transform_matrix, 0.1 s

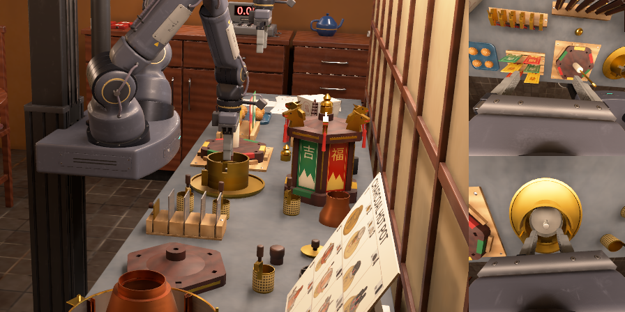R 328 -12 98, 0 0 -100, 5 -100 0, 40. L 366 441 331, 0 0 -100, 0 -100 0, 110. Base. Camera 579 -1893 651, -12 95 -28, 99 13 4
right matrix: 0.999 0.046 0.001 0.328 0.046 -0.999 -0.004 -0.012 0.001 0.004 -1.000 0.098; gripper: 0.040
left matrix: 1.000 0.000 -0.002 0.366 0.000 -1.000 -0.002 0.441 -0.002 0.002 -1.000 0.331; gripper: 0.110
base: 0.000 0.000 0.000

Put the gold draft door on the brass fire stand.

right matrix: 0.999 0.045 -0.001 0.321 0.045 -0.999 -0.005 -0.034 -0.001 0.005 -1.000 0.117
left matrix: 1.000 0.000 -0.001 0.366 0.000 -1.000 -0.001 0.441 -0.001 0.001 -1.000 0.331
